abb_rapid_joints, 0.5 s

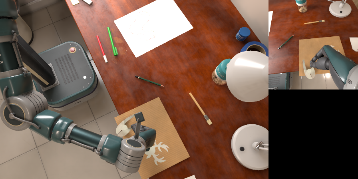R joints -30 58 48 65 84 -85 -7, 258 -619 820, -17 59 -79, 80 -38 -46, 0, tips 12 39 126, 17 49 125, 6 44 70, -10 41 62, -21 39 57. Torso joints 684. Camera 215 -717 1650, 11 26 -96, 90 -44 -1
MoveAbsJ [-30.0,57.7,47.7,65.2,84.2,-85.5,-6.6], vmax, fine, tool0;
g_MoveTo 0.0;
Set_thumb [11.5,39.2,126.1];
Set_index [17.3,48.6,124.7];
Set_middle [6.3,43.6,70.4];
Set_ring [-9.5,40.9,62.2];
Set_little [-20.8,39.3,56.8];
Set_torso [684.0];

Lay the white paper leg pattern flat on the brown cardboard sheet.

MoveAbsJ [-17.1,61.7,34.2,57.3,86.0,-80.2,-8.0], vmax, fine, tool0;
Set_thumb [15.8,50.6,123.2];
Set_index [17.9,44.8,123.0];
Set_middle [6.3,43.5,71.1];
Set_ring [-9.6,41.1,62.1];
Set_little [-20.5,39.3,56.7];
